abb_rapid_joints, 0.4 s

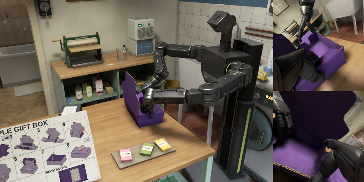R joints 95 42 -110 120 37 -66 102, 529 -99 76, 15 15 -98, 99 -8 14, 81, tips 12 -31 90, 18 110 90, 3 110 91, -11 110 89, -25 101 75. L joints 86 32 -98 73 124 -61 -60, 559 89 55, -7 0 -100, 0 100 0, 47, tips 13 -19 104, 18 -77 106, 4 -79 105, -10 -80 102, -23 -80 90. Torso joints 664. Base. Camera 922 1257 765, -22 -89 -41, -97 25 -3
T_ROB_R: MoveAbsJ [95.3,42.2,-109.7,119.7,37.1,-65.9,101.8], vmax, fine, tool0;
T_ROB_R: g_MoveTo 80.6;
T_ROB_R: Set_thumb [12.1,-30.5,89.6];
T_ROB_R: Set_index [17.7,109.6,90.0];
T_ROB_R: Set_middle [3.2,109.9,91.1];
T_ROB_R: Set_ring [-10.5,109.7,89.1];
T_ROB_R: Set_little [-25.0,101.2,74.6];
T_ROB_L: MoveAbsJ [86.5,32.4,-97.8,72.6,124.5,-60.8,-60.5], vmax, fine, tool0;
T_ROB_L: g_MoveTo 46.8;
T_ROB_L: Set_thumb [12.9,-18.9,103.5];
T_ROB_L: Set_index [17.7,-77.5,105.6];
T_ROB_L: Set_middle [3.6,-79.1,105.0];
T_ROB_L: Set_ring [-10.4,-79.6,102.2];
T_ROB_L: Set_little [-22.9,-79.9,89.8];
Set_torso [663.9];
Set_base [0.0,0.0,0.0];

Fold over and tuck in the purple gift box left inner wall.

T_ROB_R: MoveAbsJ [95.3,43.9,-109.8,119.1,37.3,-64.3,100.2], vmax, fine, tool0;
T_ROB_R: Set_thumb [12.3,-31.1,89.0];
T_ROB_R: Set_index [17.6,109.6,90.0];
T_ROB_R: Set_middle [3.3,110.5,90.6];
T_ROB_R: Set_ring [-10.9,111.4,87.5];
T_ROB_R: Set_little [-25.9,103.7,71.2];
T_ROB_L: MoveAbsJ [85.0,31.7,-97.9,71.4,123.9,-60.3,-61.5], vmax, fine, tool0;
T_ROB_L: g_MoveTo 33.4;
T_ROB_L: Set_thumb [13.0,-21.1,103.0];
T_ROB_L: Set_index [17.5,-75.6,105.8];
T_ROB_L: Set_middle [2.6,-79.0,105.0];
T_ROB_L: Set_ring [-10.3,-78.9,102.2];
T_ROB_L: Set_little [-22.6,-80.6,89.4];
Set_base [0.1,0.2,0.0];
